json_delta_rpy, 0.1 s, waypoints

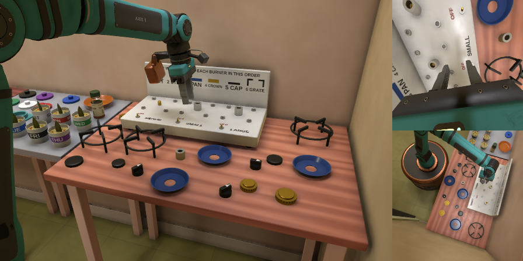R 757 61 127, 5 -14 -99, -94 -35 0, 40. Camera 45 -569 522, 67 56 -48, 63 -77 -2

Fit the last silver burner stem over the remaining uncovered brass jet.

{"arm": {"position": {"x": -64.0, "y": -37.6, "z": -20.9}, "rotation": {"roll": 3.3, "pitch": 1.5, "yaw": -0.4}}}
